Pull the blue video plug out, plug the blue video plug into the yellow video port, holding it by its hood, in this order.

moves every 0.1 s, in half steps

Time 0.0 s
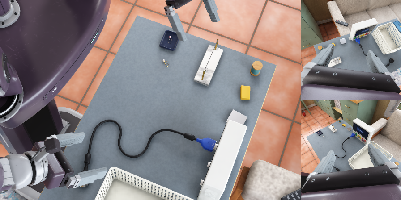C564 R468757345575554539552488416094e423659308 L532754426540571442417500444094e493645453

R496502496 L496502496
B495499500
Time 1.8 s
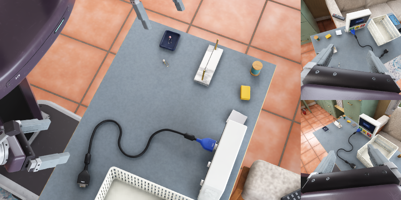C564 R448757354576555536550487414076e402660317 L510754435539571442417500444094e471645461

R538510508494516500500
R551516515492520500500
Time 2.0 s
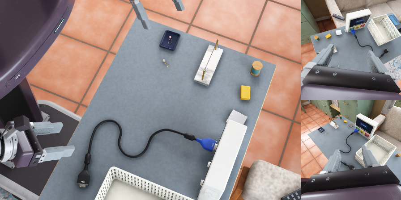C564 R453758355578556530545485412060e408660319 L510754435539571442417500444094e471645461

R563526519490522501500
R575532525491522503500
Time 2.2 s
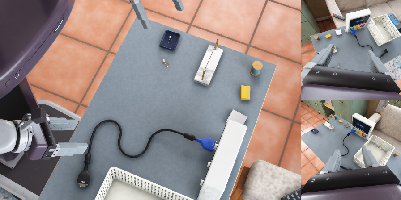C564 R461762358579558522538483409060e419663325 L510754435540571442417500444094e471645461

R580538531494522503500
R583542536494522503500
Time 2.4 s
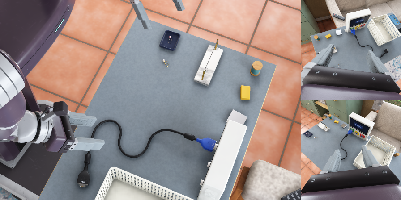C564 R471766362579560514531481407060e433666336 L510754435539571442417500444094e471645461

R583546539496522501500
R580548542497522500500
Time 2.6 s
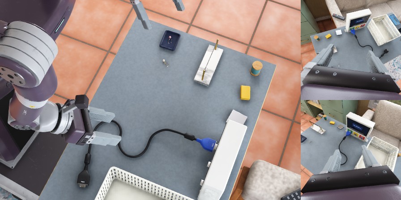C564 R481772366579560507523480405060e444670350 L510754435539571442417500444094e471645461

R577552539499522501500
R577554539500522503500
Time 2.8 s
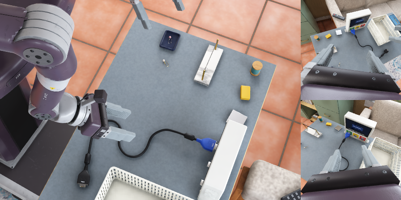C564 R490777370579561500515480403060e450674362 L510754435539571442417500444094e471645461

R577558536503522503500
R576560535504522501500
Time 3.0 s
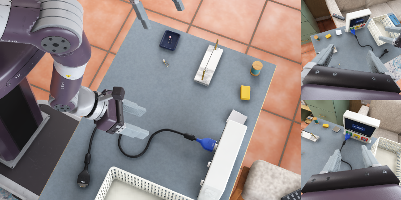C564 R499784374579562494507481402060e454679372 L510754435539571442417500444094e471645461

R576562532504522501500
R575564531504522501500
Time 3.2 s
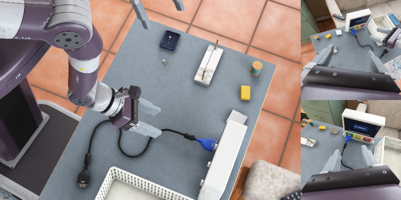C564 R508791378577562488499482402060e457685379 L510754435539571442417500444094e471645461

R573566526506522500500
R570566521508522500500
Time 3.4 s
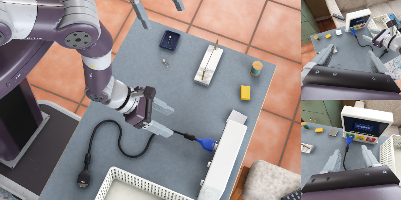C564 R516799380576562483491485402060e460693384 L510754435539571442417500444094e471645461

R565566515510522499500
R556562509510522499500
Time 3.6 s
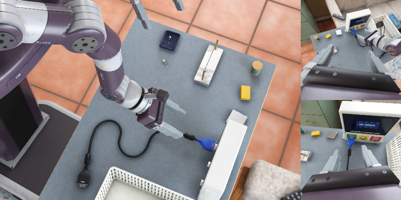C564 R524806382575563479482488402060e462701386 L510754435539571442417500444094e471645461

R547554502510524496500
R538546496511524494500
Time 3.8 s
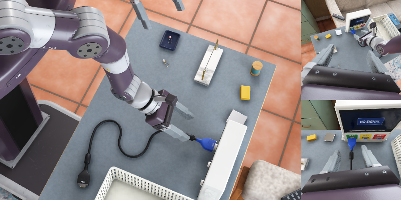C564 R529812382574562474473492404060e463709388 L510754435539571442417500444094e471645461

R530538493511520494500
R521530490510518496500
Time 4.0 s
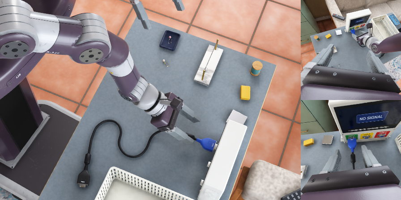C564 R533816381573562471466496406060e463715389 L510754435539571442417500444094e471645461

R513522490507514496500
R509514492504510496500
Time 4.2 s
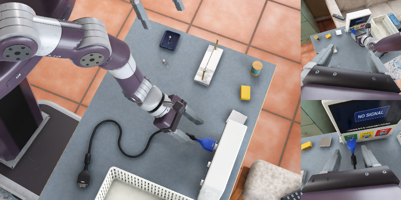C564 R534818381572562469461499408060e463719389 L510754435539571442417500444094e471645461

R502506493503504497500
hold
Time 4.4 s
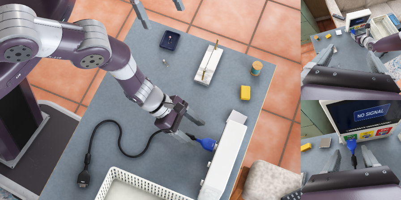C564 R535819380572562468460500408060e463720389 L510754435539571442417500444094e471645461

hold
hold
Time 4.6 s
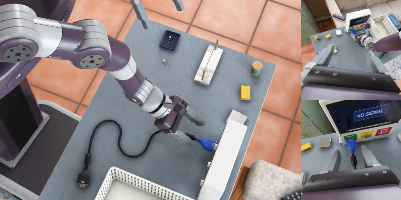C564 R535819380572562469460500408060e463720388 L510754435539571441417500444094e471645461

R507510487
R520524480
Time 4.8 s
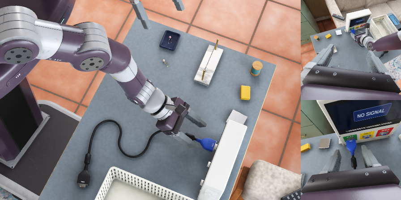C564 R537821379572562468460500408060e463722388 L510754435539571441417500444094e471645461

R527530476497500500500
R529532475
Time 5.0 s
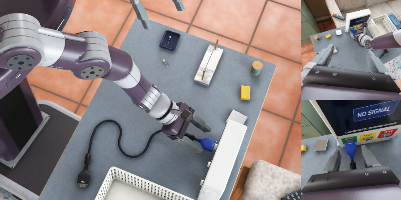C564 R541824377572562467460499409060e463727386 L510754435539571442417500444094e471645461

R523526481
R514516486
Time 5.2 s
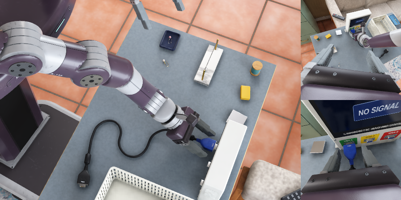C564 R544827375572562467460498408060e463733384 L510754435539571442417500444094e471645461

R506508489
R499502493
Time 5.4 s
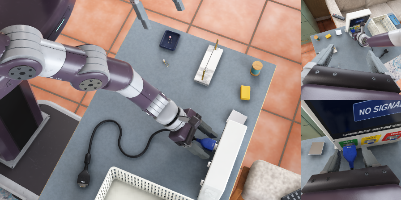C564 R545829375572562468460499408060e462736383 L510754435539571442417500444094e471645461

hold
hold
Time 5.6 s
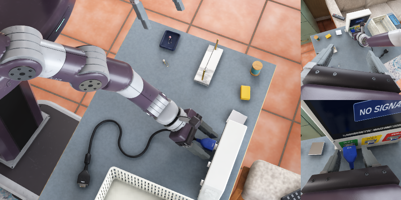C564 R545829375572562468460499408060e462737383 L510754435539571441417500444094e471645461

R490496496499500499460
R490496496499500499460
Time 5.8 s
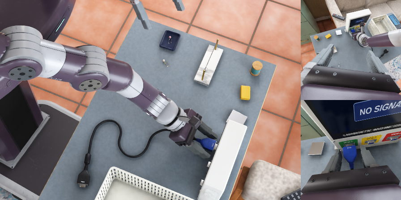C564 R545829375572561467460498408039e462737383 L510754435539571441417500444094e471645461

R490496496501500499460
R490496493501502499490
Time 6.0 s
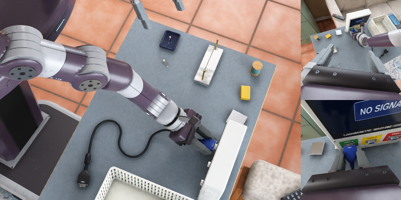C564 R546829375572561468460499408033e462737383 L510754435539571441417500444094e471645461

R490496493500500500490
R490496493500500500490
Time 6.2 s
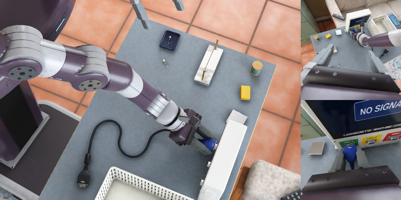C564 R545829375572562468460499408033e462737383 L510754435539571441417500444094e471645461

hold
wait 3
R487496496
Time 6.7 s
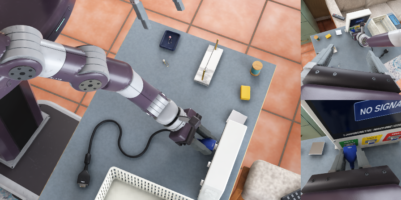C564 R545829375572562468460499408033e462737383 L510754435539571441417500444094e471645461

R482496498
R476496501
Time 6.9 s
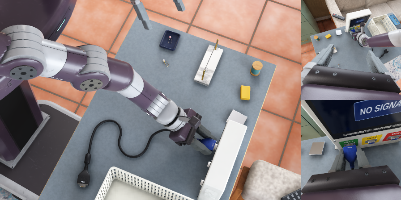C564 R545829375572561468460499408033e462737383 L511754435539571442417500444094e471645461

R470496504
R466496505
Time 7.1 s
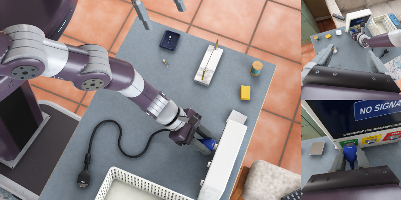C564 R545829375572561468460499408033e462736384 L511754435539571442417500444094e471645461

R462496507
R466496494
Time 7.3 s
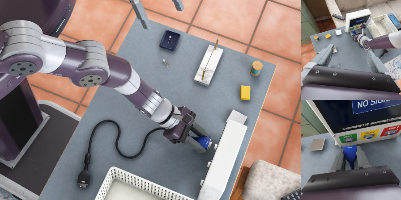C564 R541828377572561468460499408033e462734385 L510754435540571441417500444094e471644461

R476498478
R479502464
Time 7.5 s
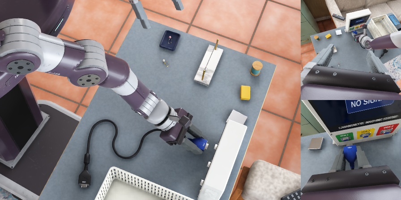C564 R539828374572562468460499408033e462733384 L510754435539571441417500444094e471645461

R481500454
R481500452
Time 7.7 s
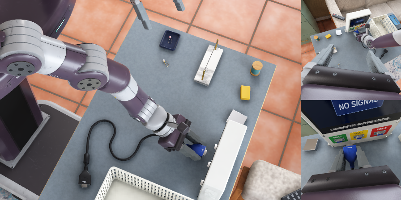C564 R537829369572562468460499408033e462732381 L511754435539571441417500444094e471645461

R484498455
R492498463
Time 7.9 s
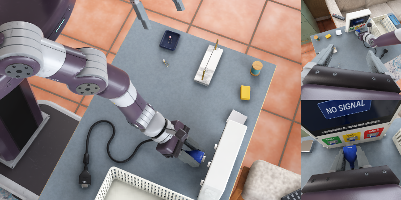C564 R536828365572562468460499408033e462731378 L510754435539571441417500444094e471645461

R499498476
R500498486
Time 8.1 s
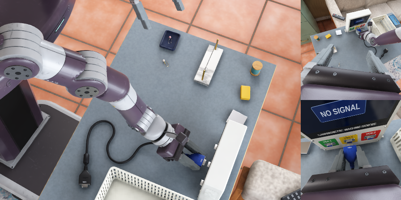C564 R537828363572562468460499409033e462732376 L510754435539571441417500444094e471645461

hold
hold
hold
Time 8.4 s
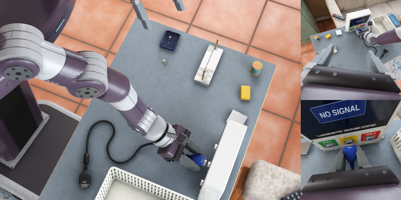C564 R537828363572562468460499409033e462732376 L510754435539571441417500444094e471645461

hold
R494500497
R492500497
